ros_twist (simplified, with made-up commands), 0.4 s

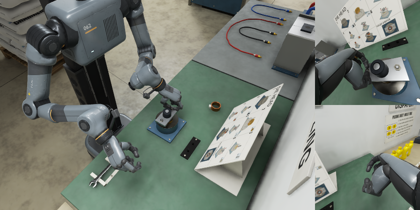R 570 -283 183, 51 50 -70, 71 -70 1, 9, tips 17 28 108, 26 64 109, 6 44 75, -13 40 66. L 474 47 94, 1 2 -100, -86 -51 -1, 0, tips 16 -35 107, 25 -59 108, 6 -44 71, -13 -40 63. Base. Camera 871 -518 918, -43 49 -76, 77 63 -3

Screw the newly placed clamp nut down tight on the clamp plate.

right_twist: {linear: {x: 0.000, y: 0.000, z: 0.000}, angular: {x: 0.00, y: 0.00, z: 0.00}}
right_gripper: {position: 0.009}
right_thumb: {thumb_x: 0.000, thumb_y: 0.000, thumb_z: 0.000}
right_index: {index_x: 0.000, index_y: 0.000, index_z: 0.000}
right_middle: {middle_x: 0.000, middle_y: 0.000, middle_z: 0.000}
right_ring: {ring_x: 0.000, ring_y: 0.000, ring_z: 0.000}
left_twist: {linear: {x: 0.007, y: 0.001, z: -0.003}, angular: {x: 0.01, y: 0.04, z: -1.86}}
left_gripper: {position: 0.000}
left_thumb: {thumb_x: -0.008, thumb_y: 0.027, thumb_z: 0.017}
left_index: {index_x: 0.001, index_y: -0.024, index_z: 0.017}
left_middle: {middle_x: 0.000, middle_y: 0.000, middle_z: -0.003}
left_ring: {ring_x: 0.000, ring_y: 0.000, ring_z: -0.003}
cmd_vel: {linear: {x: 0.000, y: 0.000}, angular: {z: 0.000}}
